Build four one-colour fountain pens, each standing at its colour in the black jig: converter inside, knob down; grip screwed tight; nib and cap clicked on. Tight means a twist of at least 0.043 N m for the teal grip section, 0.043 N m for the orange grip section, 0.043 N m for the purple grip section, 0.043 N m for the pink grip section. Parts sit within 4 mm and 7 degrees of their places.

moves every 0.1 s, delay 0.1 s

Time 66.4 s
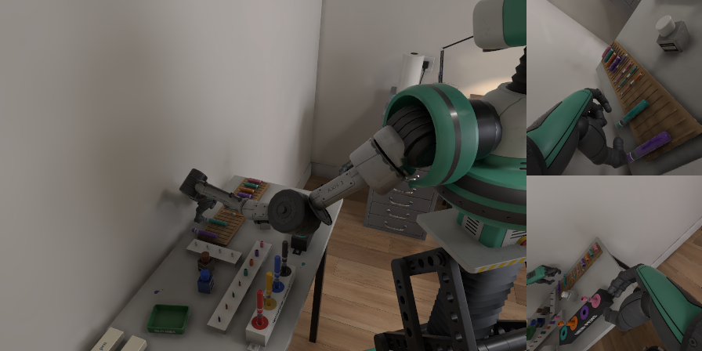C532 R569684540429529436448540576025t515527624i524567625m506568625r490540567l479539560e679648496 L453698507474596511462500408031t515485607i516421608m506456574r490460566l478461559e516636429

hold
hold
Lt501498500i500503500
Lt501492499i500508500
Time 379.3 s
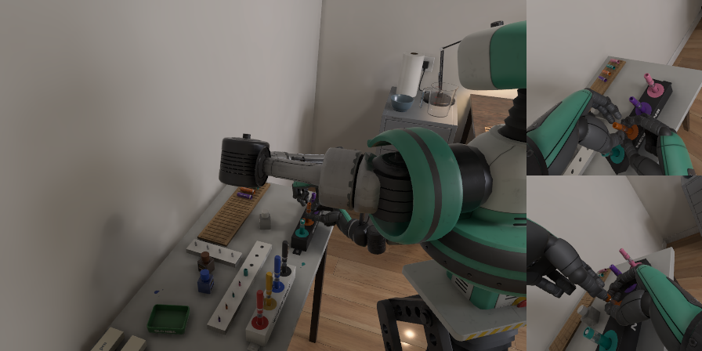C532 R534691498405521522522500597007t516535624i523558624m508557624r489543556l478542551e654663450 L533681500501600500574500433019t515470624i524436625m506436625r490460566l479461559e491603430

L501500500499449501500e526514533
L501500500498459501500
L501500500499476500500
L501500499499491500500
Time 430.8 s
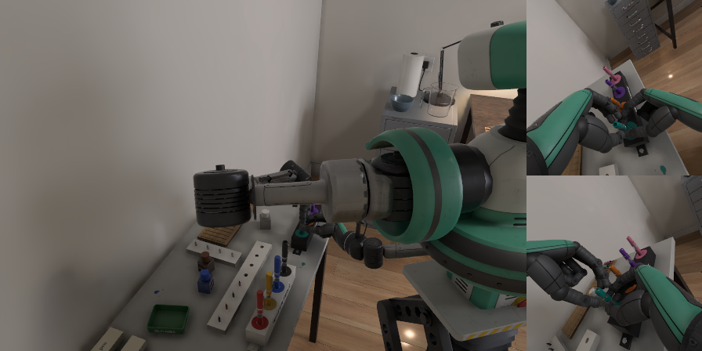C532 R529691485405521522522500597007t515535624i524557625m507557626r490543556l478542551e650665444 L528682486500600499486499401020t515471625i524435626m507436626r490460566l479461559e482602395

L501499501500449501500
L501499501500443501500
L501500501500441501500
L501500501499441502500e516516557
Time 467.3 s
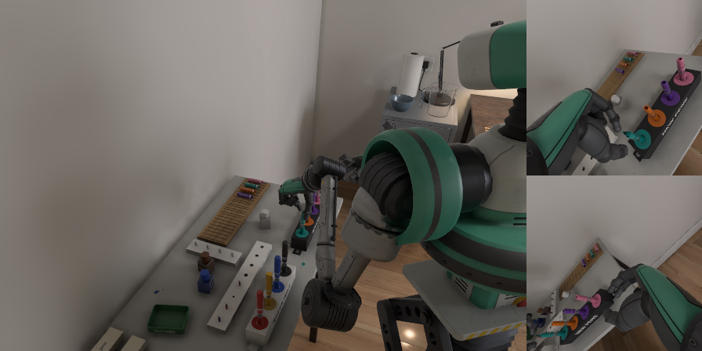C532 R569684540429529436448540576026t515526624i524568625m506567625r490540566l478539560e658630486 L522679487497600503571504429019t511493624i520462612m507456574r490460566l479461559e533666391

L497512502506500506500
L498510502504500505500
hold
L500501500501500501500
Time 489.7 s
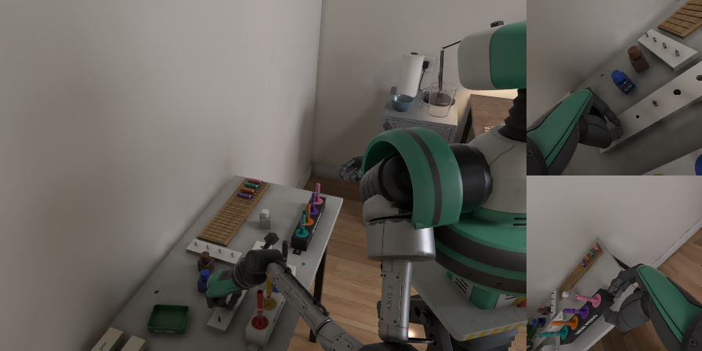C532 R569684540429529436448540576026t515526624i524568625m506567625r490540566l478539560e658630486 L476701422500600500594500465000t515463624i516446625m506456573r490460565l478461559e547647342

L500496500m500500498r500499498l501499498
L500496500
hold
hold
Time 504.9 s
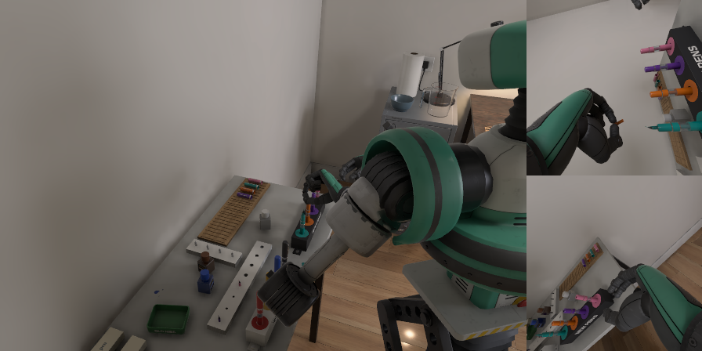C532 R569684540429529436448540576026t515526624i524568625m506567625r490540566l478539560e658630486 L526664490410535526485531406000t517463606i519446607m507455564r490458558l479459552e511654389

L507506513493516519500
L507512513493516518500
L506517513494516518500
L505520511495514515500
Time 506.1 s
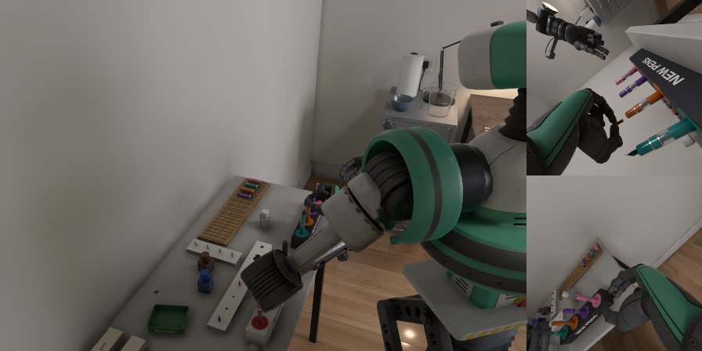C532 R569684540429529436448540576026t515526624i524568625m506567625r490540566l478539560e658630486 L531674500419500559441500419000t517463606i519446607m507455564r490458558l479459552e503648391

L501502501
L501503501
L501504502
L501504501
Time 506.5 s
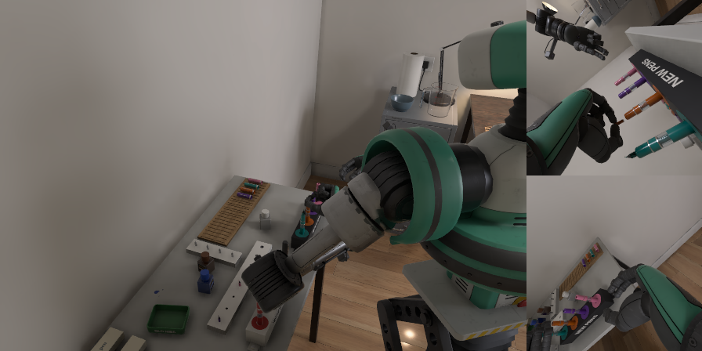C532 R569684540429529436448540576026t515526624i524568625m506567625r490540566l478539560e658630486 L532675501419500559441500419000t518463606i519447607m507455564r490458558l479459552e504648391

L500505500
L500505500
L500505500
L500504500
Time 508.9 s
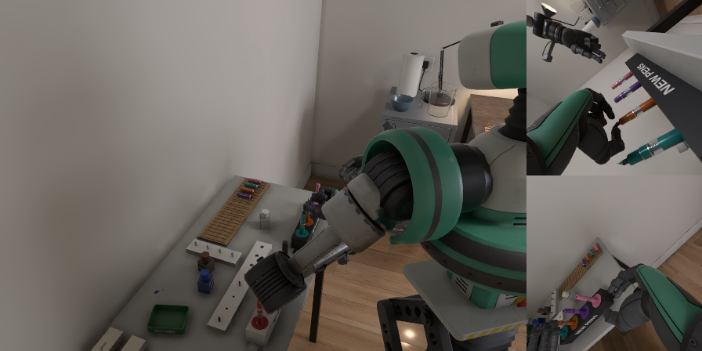C532 R569684540429529436448540576026t515526624i524568625m506567625r490540566l478539560e658630486 L532678501419500559441500419007t518469607i518438608m506456573r490459563l478460557e505650391

L500493500r500500502
L500485500m500500501l500500501e493494502
L500478500
L500479500l500501501
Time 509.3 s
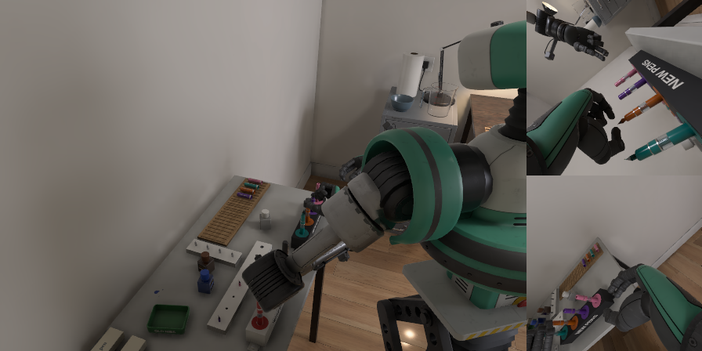C532 R569684540429529436448540576026t515526624i524568625m506567625r490540566l478539560e658630486 L532674501419500559441500419007t518469607i518438608m506456574r490459566l478460559e504648392

L500484500
L500492500
hold
hold
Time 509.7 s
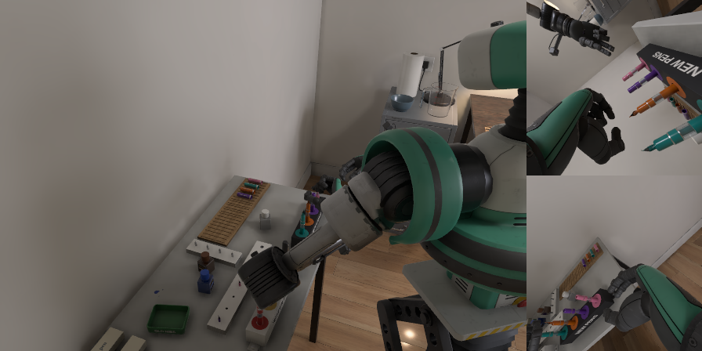C532 R569684540429529436448540576026t515526624i524568625m506567625r490540566l478539560e658630486 L532669501419500559441500419007t518469607i518438608m506457574r490459566l478461560e502646392

hold
Lt500503504i499496506
Lt500514514i497483516
Lt501530517i497467516
Lt499536512i499464508
Lt499528503
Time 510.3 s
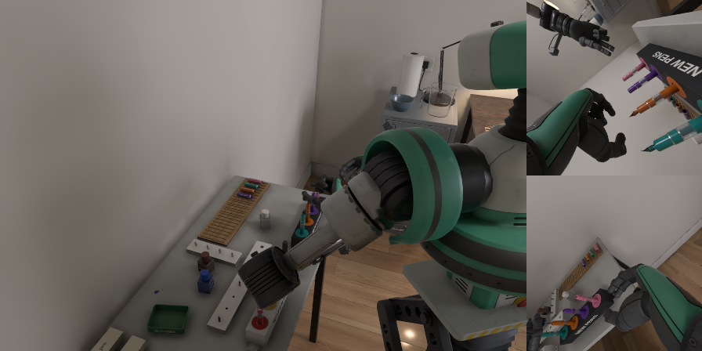C532 R569684540429529436448540576026t515526624i524568625m506567625r490540566l478539560e658630486 L532669501419500559441500419030t518483620i515419623m506456574r490459566l478461560e502647392

Lt497515498i501489498
Li500497499
hold
hold
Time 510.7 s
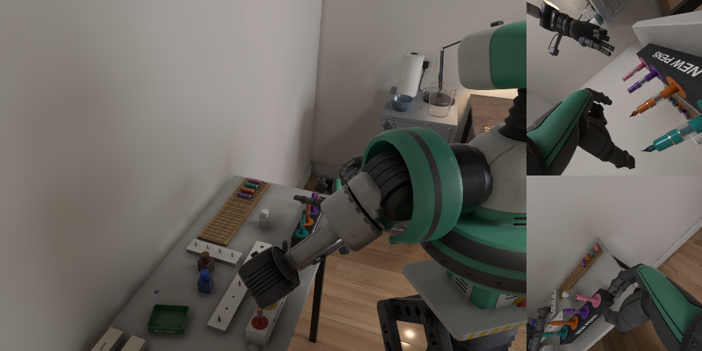C532 R569684540429529436448540576026t515526624i524568625m506567625r490540566l478539560e658630486 L532669501419500559441500419071t516511623i515395624m506456574r490459566l478461560e502647392

Lt500501500
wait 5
L500497500500499497500t500492502i500509502
L500494500499497493500t500486502i500515502
L500490501499493486500t500484501i500517501
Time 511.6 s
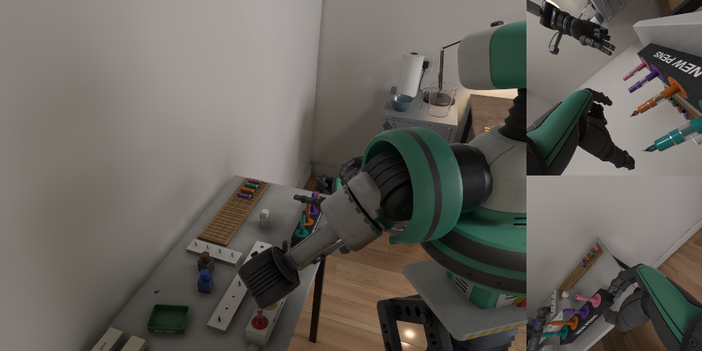C532 R569684540429529436448540576026t515526624i524568625m506567625r490540566l478539560e658630486 L532668501418503558442502418066t515509624i515400625m506456574r490459566l478461560e502647392

L501489501498490481500t500488500i500513500
L500490501498489478500t500490500i500512500
L500492501498489476500t500488500i500513500
L500494502498488476500t500487500i500512500
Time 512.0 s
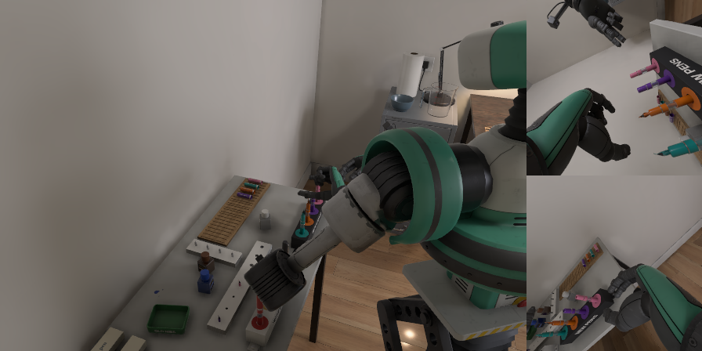C532 R569684540429529436448540576026t515526624i524568625m506567625r490540566l478539560e658630486 L532665501415527546456512411040t515492625i515418625m506456574r490459566l478461560e505650393

L499495502497488476500t500489500i500512500
L499496502498488476500t500491500i500511500
L498498501498488475500t500491500i500511500e511508510
L498499501498488475500t500490500i500505500
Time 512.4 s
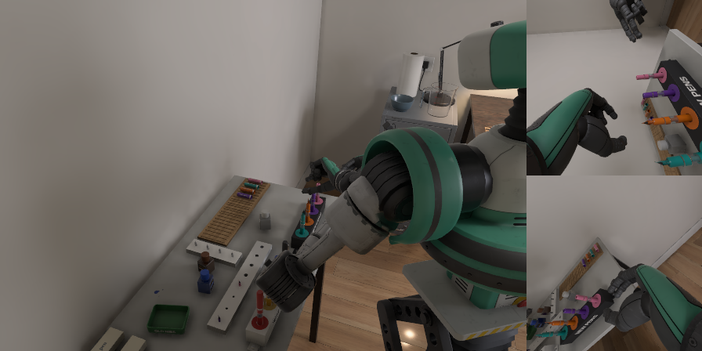C532 R569684540429529436448540576026t515526624i524568625m506567625r490540566l478539560e658630486 L532665501424558530478520405019t515479625i515433625m506456574r490459566l478461560e511654397

L498500501497488475500t500495500i500501500
L497501501497488475500t501486496i502515495m500500499r500500499l501500499
L497502501498488475500t500498500i500502500m501500500r500501500l501500500
L496503501498488476500t500495499i500504499m500500499
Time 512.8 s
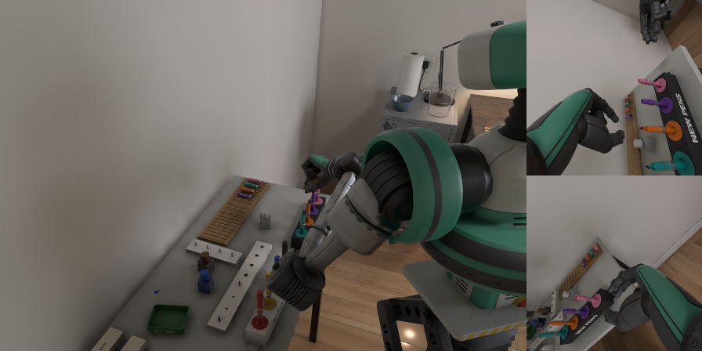C532 R569684540429529436448540576026t515526624i524568625m506567625r490540566l478539560e658630486 L531666501446583515501519402002t516467623i516444623m506456574r490459565l479461559e516658400

L496504501498488476500t502482494i503514494m500500498r500500498l500499498
L496504501498488475500t499500500i500499500m499500500r500500501l500499500
L496505500497488475500t500490497i501508497m500500499r500499499l500500499
L496506500497489478500t499508502i498490503m500500502r500500502l500500501
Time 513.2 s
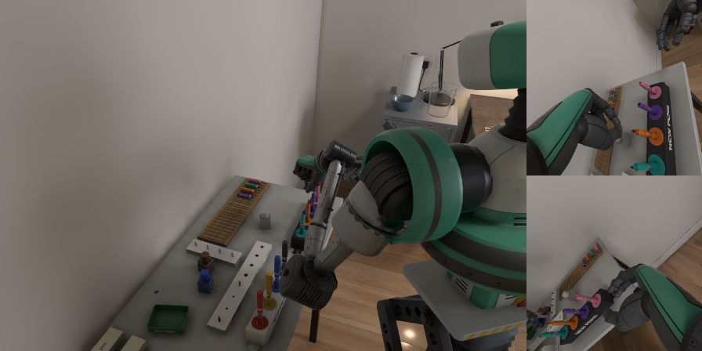C532 R569684540429529436448540576026t515526624i524568625m506567625r490540566l478539560e658630486 L531669501481598503526508404000t516461622i517447623m506456573r490460565l479460559e524662403

L497506500498491482500t499507502i498492503m500500501r500500501
L498505500499494489500
L499504500500497494500t500503501
hold
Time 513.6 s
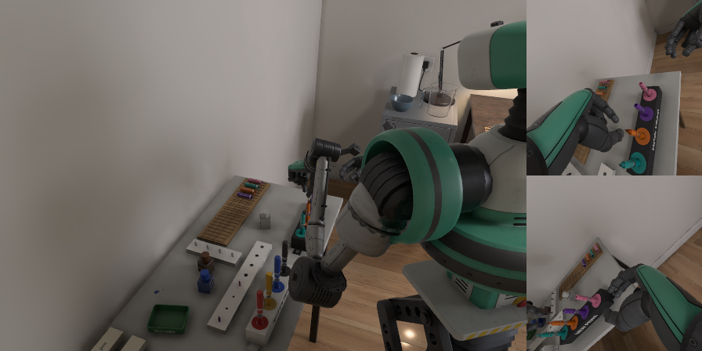C532 R569684540429529436448540576026t515526624i524568625m506567625r490540566l478539560e658630486 L531671501499600500536500407005t515467624i515439626m506456574r490460566l478460559e527663404

hold
hold
Lt498516500i505516494
Lt497525500
Li503514494
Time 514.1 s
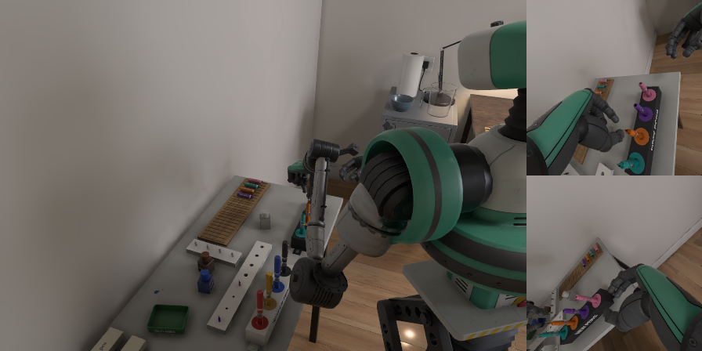C532 R569684540429529436448540576026t515526624i524568625m506567625r490540566l478539560e658630486 L531672501500600500536500407006t515470624i517443625m506456574r490460566l478460559e527663404

Li500508494
Li500505495
Li500504495
Li500503496
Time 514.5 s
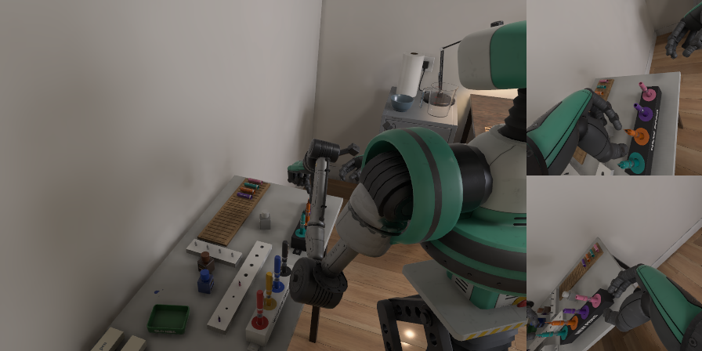C532 R569684540429529436448540576026t515526624i524568625m506567625r490540566l478539560e658630486 L531672501500600500536500407020t512492624i520459616m506456574r490460566l478460559e527663404

hold
hold
L499503500499500500500
L498507500498500499500
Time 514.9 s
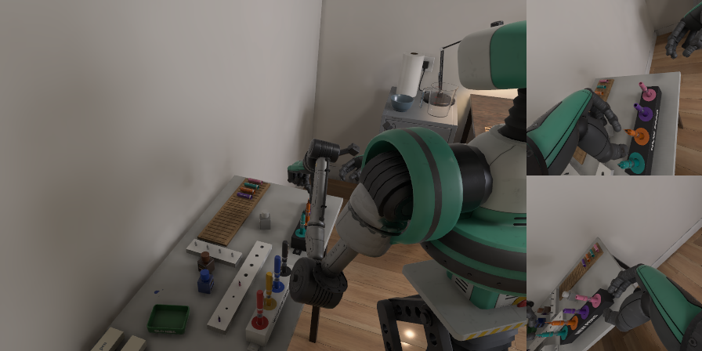C532 R569684540429529436448540576026t515526624i524568625m506567625r490540566l478539560e658630486 L531672501500600500536500407019t512492624i520462612m506456574r490460566l478460559e527663404

L497509500
L498509500500500500500
L499509500503500502500
L500509500504500502500
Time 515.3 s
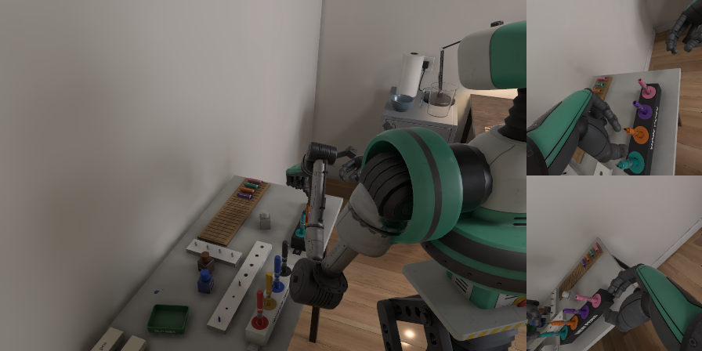C532 R569684540429529436448540576026t515526624i524568625m506567625r490540566l478539560e658630486 L530675501501600499536498407019t512492624i520462612m506456574r490460566l478460559e527663403

L500507499504500502500
L501505499504500501500
hold
L500502500i500498501
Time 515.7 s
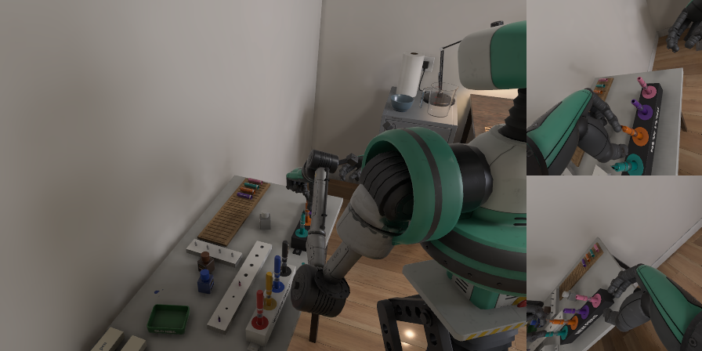C532 R569684540429529436448540576026t515526624i524568625m506567625r490540566l478539560e658630486 L530678501498600504536505407018t512492624i520463611m506456574r490460566l478460559e528664398

hold
hold
Li500501500
Li500501500
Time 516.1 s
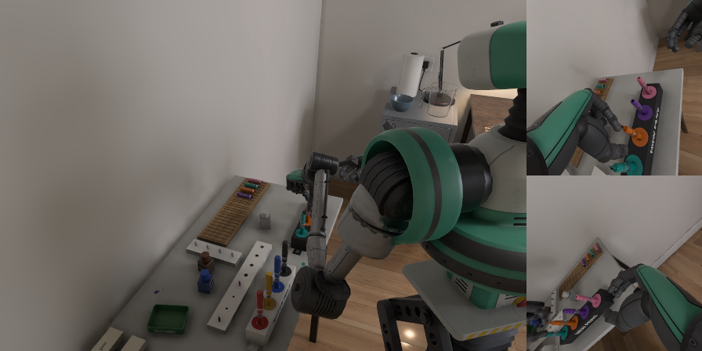C532 R569684540429529436448540576026t515526624i524568625m506567625r490540566l478539560e658630486 L530678501498600505536505407019t512492624i520461612m506456574r490460566l478460559e528664398

L500497500498500500500
L500494501496500499500
L500491502495499498500
L500491502495497498500
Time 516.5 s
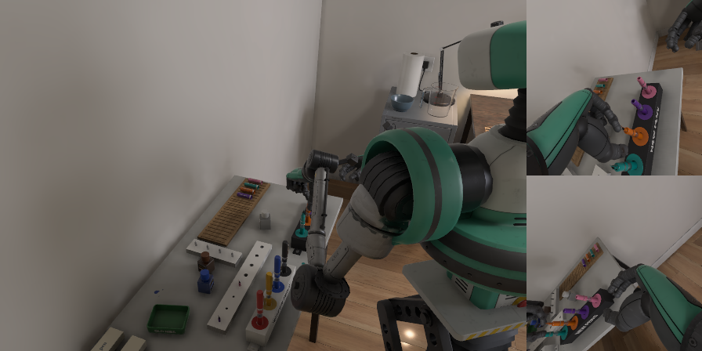C532 R569684540429529436448540576026t515526624i524568625m506567625r490540566l478539560e658630486 L530677501499600502536503407018t512492624i520462612m506456574r490460566l478460559e528664400

L500493500497491498500
L501496499499484499500
L501499498500479501500
L501500498501478502500
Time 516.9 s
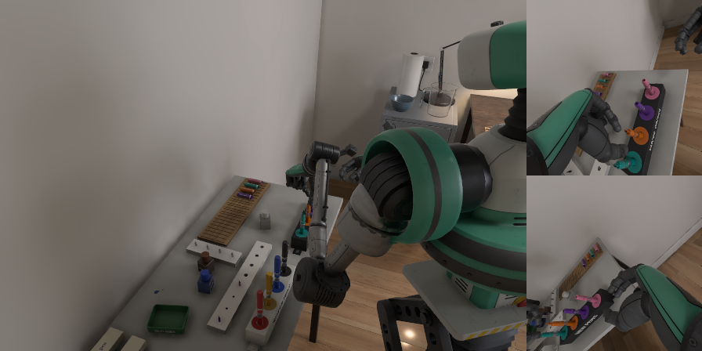C532 R569684540429529436448540576026t515526624i524568625m506567625r490540566l478539560e658630486 L530675501501600498547497412018t512492624i520462612m506456574r490460566l478460559e530664405

L501500498502481502500
L501500498501486501500e506501504
L501500499500492500500
L500499500500497500500
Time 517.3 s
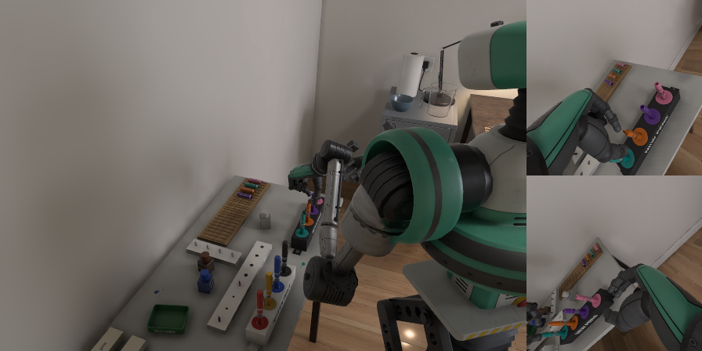C532 R569684540429529436448540576026t515526624i524568625m506567625r490540566l478539560e658630486 L530675501500600500569500427018t512492624i520462612m506456574r490460566l478460559e534665407

hold
hold
Li500502495
hold
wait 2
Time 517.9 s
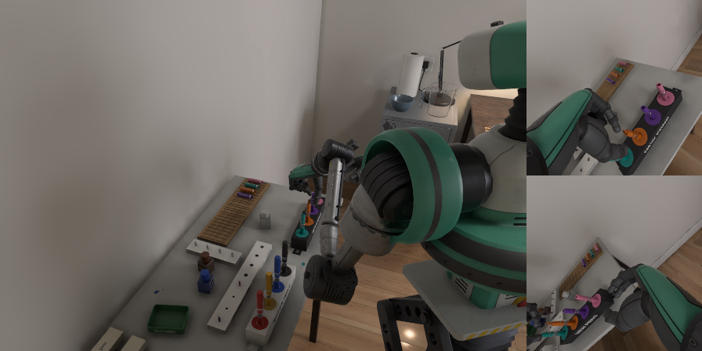C532 R569684540429529436448540576026t515526624i524568625m506567625r490540566l478539560e658630486 L530675501500600500571500429017t512492624i520464607m506456574r490460566l478460559e535665408

hold
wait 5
L500502500
L500503501501500501500
L499505501
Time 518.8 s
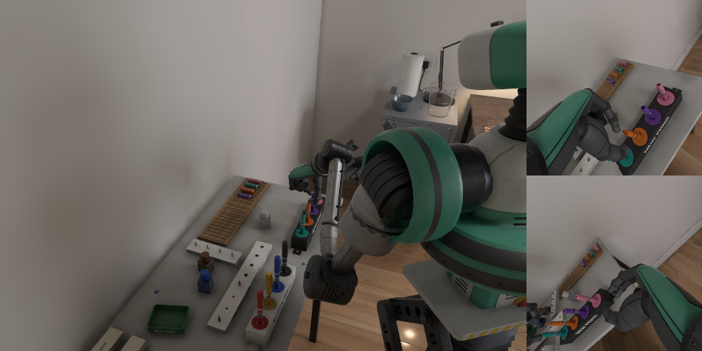C532 R569684540429529436448540576026t515526624i524568625m506567625r490540566l478539560e658630486 L530675501500600500571500429018t512493624i520464607m506456574r490460566l478460559e535665408

L499505501501500501500
L500505501501500501500
L500505501501500501500
L500505500502500502500
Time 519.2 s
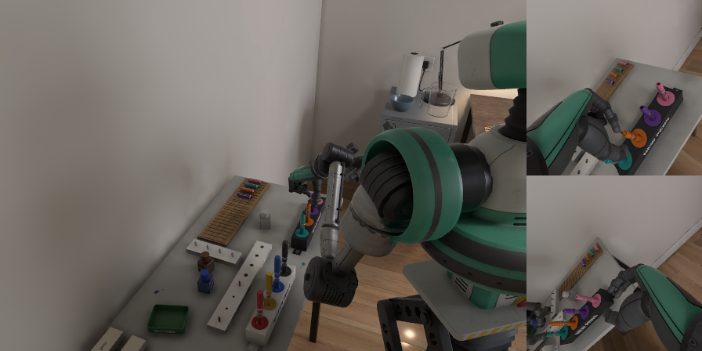C532 R569684540429529436448540576026t515526624i524568625m506567625r490540566l478539560e658630486 L530677501499600502571502429018t512493624i520464607m506456574r490460566l478460559e535665406

L501505499503500503500
L501504499503500503500i499500501
L500504499502500503500i499499504
L499504500i500497506
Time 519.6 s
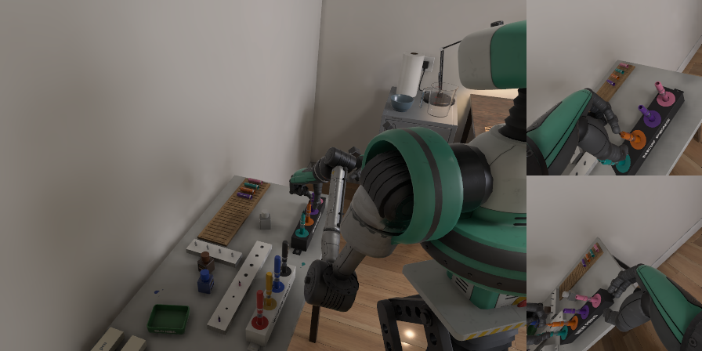C532 R569683540429529436448540576026t515526624i524568625m506567625r490540566l478539560e658630486 L530678502495600505571507429017t512493624i520466605m506456574r490460566l478460559e535666404

Li501494508
Li502490510
Li502487511
L500505499i502484511
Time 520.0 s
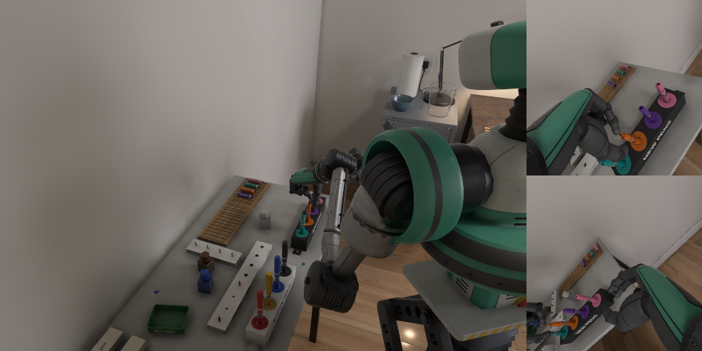C532 R569683540429529436448540576026t515526624i524568625m506567625r490540566l478539560e658630486 L530678502494600506570509430016t512493624i519467606m506456574r490460566l478460559e534666403

Li502485509
Li501486507
Li500490505
Li500495503
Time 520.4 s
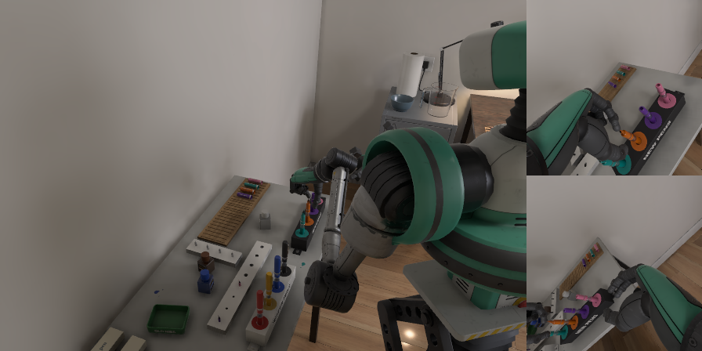C532 R569683540429529436448540576026t515526624i524568625m506567625r490540566l478539560e658630486 L530678502494600507570509430019t512492624i520461609m506456574r490460566l478460559e534666404

L499509500500500501500i500500502
L499510500501500503500i500505501
L499511499502500503500i499508499
L499511499502500503500i499506500
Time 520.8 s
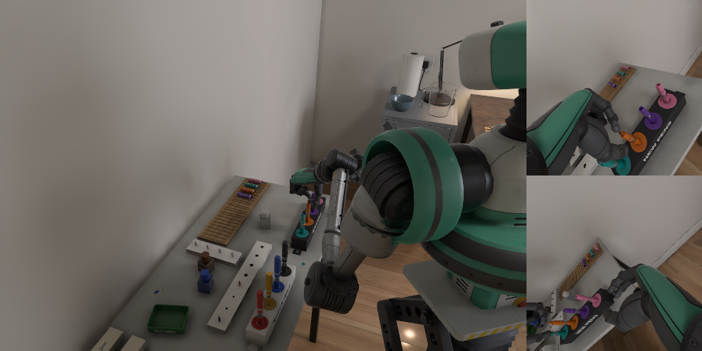C532 R569684540429529436448540576026t515526624i524568625m506567625r490540566l478539560e658630486 L530679502492599508570511430017t512493624i520466605m506456574r490460566l478460559e534666403

Li498499505
Li500489512
Li503483515
Li505484515
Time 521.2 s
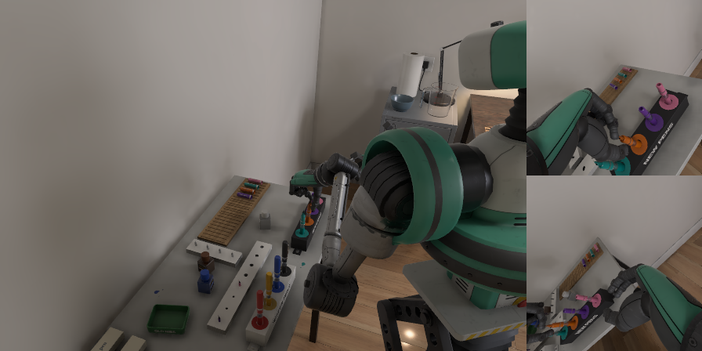C532 R569684540429529436448540576026t515526624i524568625m506567625r490540566l478539560e658630486 L529679502490599510570514430013t512493624i516474600m506456574r490460566l478460559e534666401

Li507484514
Li505483514
Li503482514
Li501482513
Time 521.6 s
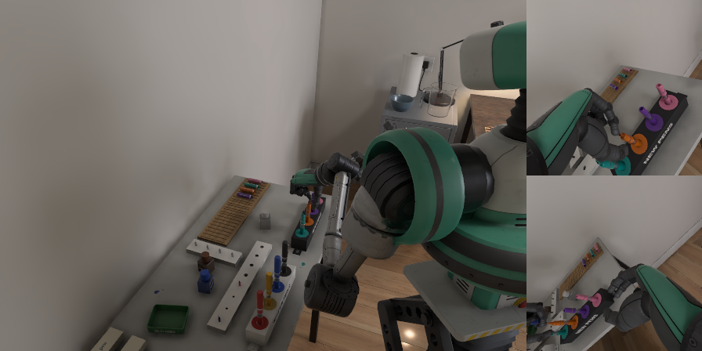C532 R569683539429529436448540576026t515526624i524568625m506567625r490540566l478539560e658630486 L530678502490599511570515430016t512493624i519467605m506456574r490460566l478460559e534666401

Li500481513
Li499482512
Li499483512
Li501487510
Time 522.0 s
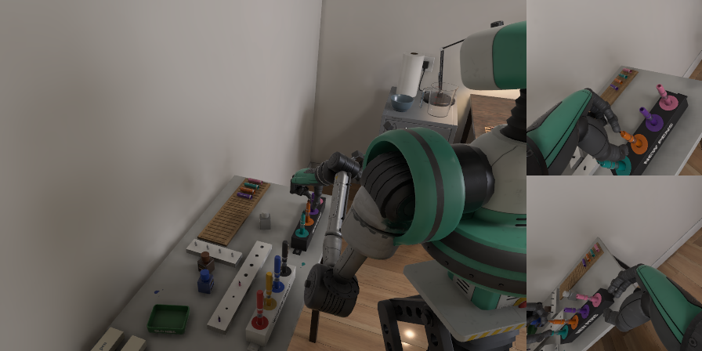C532 R569683539429529436448540576026t515526624i524568625m506567625r490540566l478539560e658630486 L530678502490599511570515430018t512493624i520463607m506456574r490460566l478460559e534666401

Li501491508
L499511500496499498500i501495507
L499507499494499496500i500498505
L500500499493500494500i500500504
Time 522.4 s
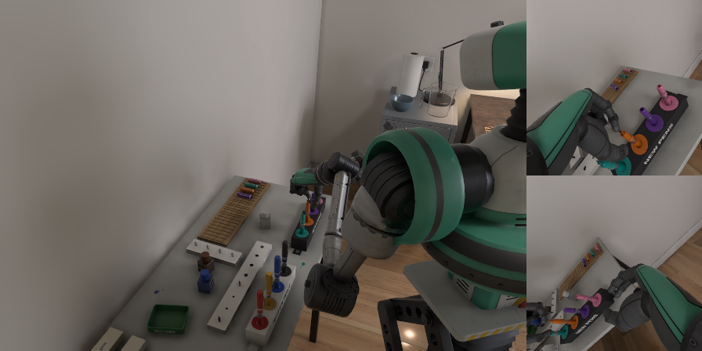C532 R569683539429529436448540576026t515526624i524568625m506567625r490540566l478539560e658630486 L530678502491599510570514430018t512493624i520463607m506456574r490460566l478460559e534666402

L500493499493501494500i500500504
L500490499
L500489500498500499500i500501499
L501492500i500501497
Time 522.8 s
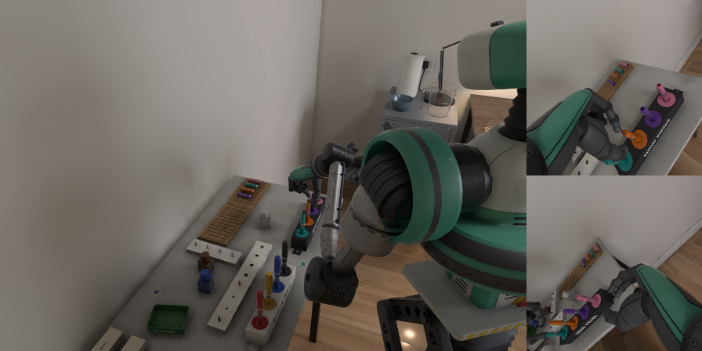C532 R569684540429529436448540576026t515526624i524568625m506567625r490540566l478539560e658630486 L530676502498600502571503429018t512493624i519464611m506456574r490460566l478460559e535665407

L500496500i501501497
Li500500498
hold
Lt503490500i500494505
L495497498t503484500i496472518
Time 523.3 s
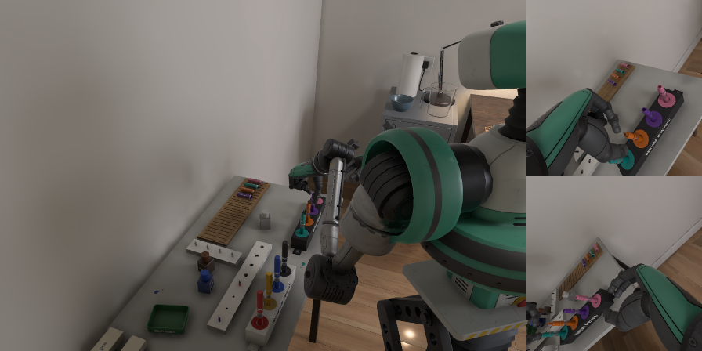C532 R569684540429529436448540576026t515526624i524568625m506567625r490540566l478539560e658630486 L530674501498600501571502429017t512493624i519465608m506456574r490460566l478460559e535665408

L488494495500499500500t502483500
L476493487500497500500t501488500i496483509
L465496479500495499500t500490500
L459505469500493499500t501493498i501508498r500500499
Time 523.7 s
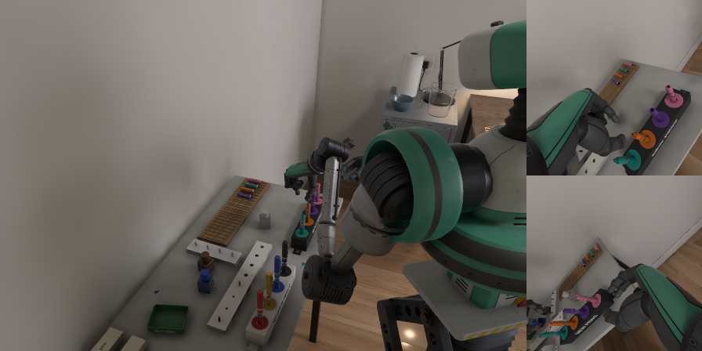C532 R569684540429529436448540576026t515526624i524568625m506567625r490540566l478539560e658630486 L525672499498600501572502431013t515475624i516439625m506456574r490460566l478460559e533665407

L459515461500492500500t500499500i499499500r500500499e491499457
L463522454500492500500t500498500i499500500r500499500e495498449
L467523450500491500500t501484495i502512495m500500498r500500499l501500499
L472523446500491500500t500500501i500498501m500500499l501500500
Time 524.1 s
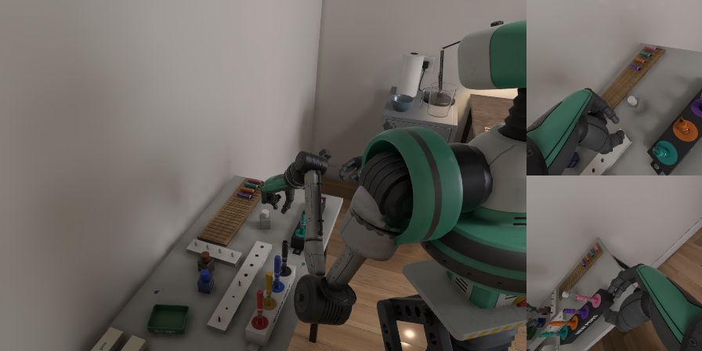C532 R569684540429529436448540576026t515526624i524568625m506567625r490540566l478539560e658630486 L508677485499600501579501439007t515470624i516441625m506456574r490460566l478460559e529664391

L474520444499492500500t500500501i500498501m500500501r500501500
L475518443499493500500t499506502i498491503m500500501r500500501
L475516442500493500500
L476514440500493500500t500501500
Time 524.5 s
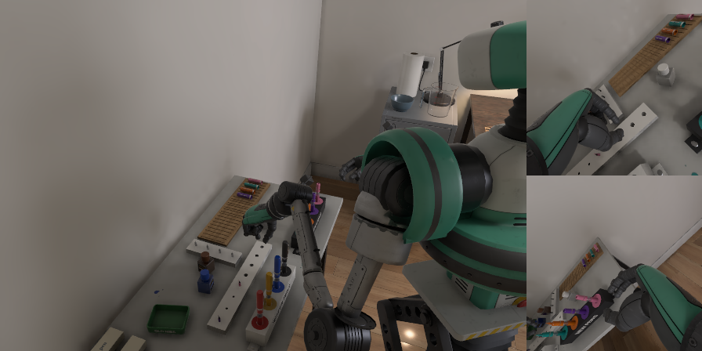C532 R569684540429529436448540576026t515526624i524568625m506567625r490540566l478539560e658630486 L496686462500600501585500448003t515467624i516442625m506456574r490460566l479461559e534661368

L477511439499493501500
L478509439499494501500i500499500e524474459
L479508439499494500500e523473463
L479507440500494500500e523473468
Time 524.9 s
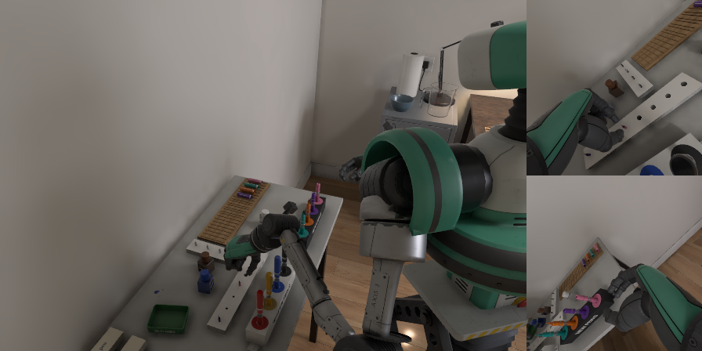C532 R569684540429529436448540576026t515526624i524568625m506567625r490540566l478539560e658630486 L485691438500600501590501456005t515468624i515439625m506456574r490460566l479460559e543652349

L480506442500494500500
L484503454500496500500
L490502469499497500500
L494501484
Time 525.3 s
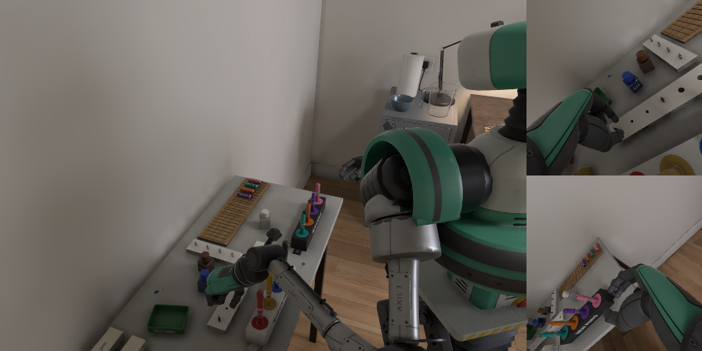C532 R569683540429529436448540576026t515526624i524568625m506567625r490540566l478539560e658630486 L477693415500600501593500463005t515468624i516439625m506456574r490460566l479460559e551642337

L498501494
hold
hold
hold
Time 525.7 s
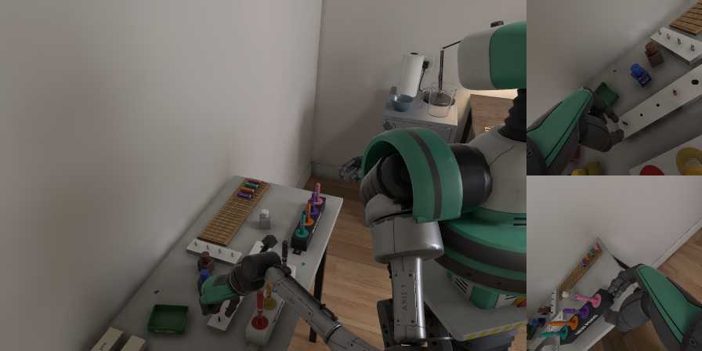C532 R569684540429529436448540576026t515526624i524568625m506567625r490540566l478539560e658630486 L475694411500600500593500464005t515468624i516439625m506456574r490460566l479460559e553640336

hold
L498502501
L496506502
L494510502
L493513502
